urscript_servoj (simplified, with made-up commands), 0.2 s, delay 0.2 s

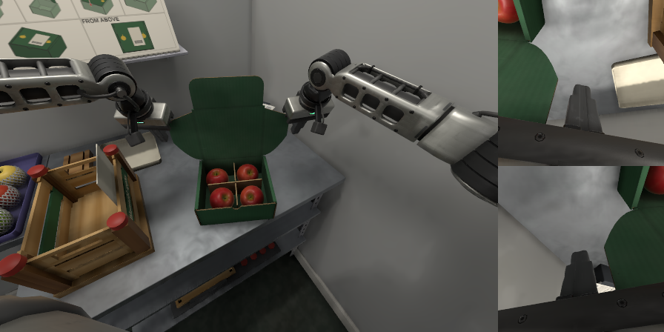R joints 80 11 -76 65 66 -76 24, 609 -16 169, 35 17 -92, -46 89 -2, 0. L joints 108 69 -115 108 -105 66 -128, 487 350 169, 38 8 -92, -16 99 1, 0. Torso joints 472. Base. Head 13 46. Camera 119 18 496, 68 15 -72, 22 -98 0
right: servoj([1.4037, 0.1998, -1.3231, 1.1329, 1.1543, -1.3344, 0.4220])
right: rq_move(255)
left: servoj([1.8918, 1.1990, -2.0049, 1.8886, -1.8261, 1.1604, -2.2279])
left: rq_move(255)
set_torso([0.472])
set_base([0.000, 0.000, 0.0000])
set_head([0.2196, 0.8006])

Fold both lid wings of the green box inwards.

right: servoj([1.3914, 0.2039, -1.3251, 1.2240, 1.1300, -1.3585, 0.5155])
right: rq_move(247)
left: servoj([1.8866, 1.1804, -1.9950, 1.9666, -1.8669, 1.1873, -2.1000])
set_base([0.000, 0.000, -0.0003])
